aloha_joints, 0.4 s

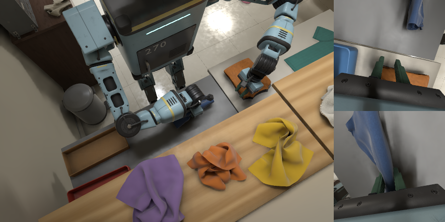R joints 66 12 -96 102 52 -85 4, 296 17 33, 1 0 -100, 100 -1 1, 22. L joints 70 67 -85 120 76 -64 -38, 343 263 107, -1 -26 -97, -100 1 1, 28. Torso joints 498. Base. Camera 610 -234 1045, -35 13 -93, 47 88 -6
[1.215, 1.162, -1.475, 2.092, 1.329, -1.109, -0.666, 0.26, 1.160, 0.201, -1.672, 1.772, 0.916, -1.488, 0.065, 0.20, 0.498, 0.000, 0.000, 0.000]

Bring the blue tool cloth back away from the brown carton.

[1.214, 1.161, -1.475, 2.092, 1.329, -1.109, -0.666, 0.26, 1.166, 0.199, -1.664, 1.738, 0.925, -1.475, 0.035, 0.16, 0.498, 0.000, 0.000, 0.000]
